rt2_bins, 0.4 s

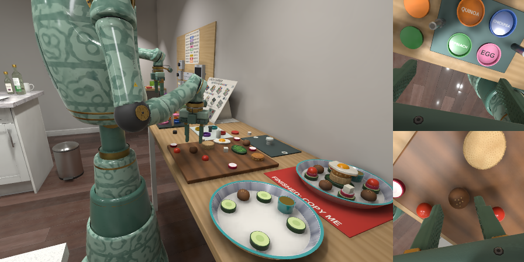R 289 -196 73, 0 1 -100, 78 -63 -1, 44. L 307 353 192, 0 0 -100, 0 -100 0, 110. Base. Camera -33 -863 357, 42 85 -32, 90 -44 2

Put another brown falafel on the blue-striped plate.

0 128 128 104 129 128 130 154 128 128 128 128 128 128 0 128 128 128
